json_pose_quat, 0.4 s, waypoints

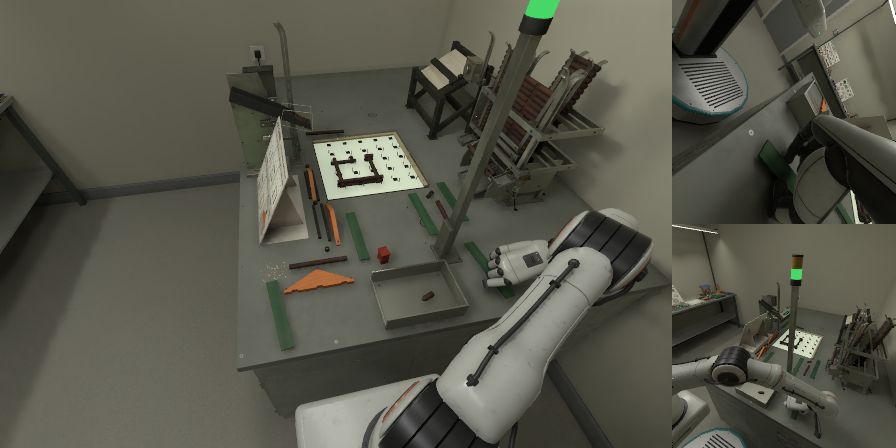R 448 -462 801, 38 5 -92, -12 99 0, 15, tips 24 41 154, 24 91 156, 9 62 92, -14 58 82, -30 58 75. Base. Head -12 47. Camera 19 137 1642, 67 -14 -73, -21 -98 0
{"arm": {"position": [0.448, -0.462, 0.801], "rotation": [0.197, -0.057, 0.979, 0.012], "gripper": 0.015, "thumb": [0.024, 0.041, 0.154], "index": [0.024, 0.091, 0.156], "middle": [0.009, 0.062, 0.092], "ring": [-0.014, 0.058, 0.082], "little": [-0.030, 0.058, 0.075]}, "base": [0.000, 0.000, 0.000], "head": [-0.208, 0.821]}

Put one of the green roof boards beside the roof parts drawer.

{"arm": {"position": [0.406, -0.476, 0.799], "rotation": [0.191, -0.103, 0.976, 0.024], "gripper": 0.000, "thumb": [0.025, 0.047, 0.152], "index": [0.025, 0.086, 0.154], "middle": [0.009, 0.064, 0.089], "ring": [-0.014, 0.060, 0.080], "little": [-0.030, 0.059, 0.073]}, "head": [-0.205, 0.819]}
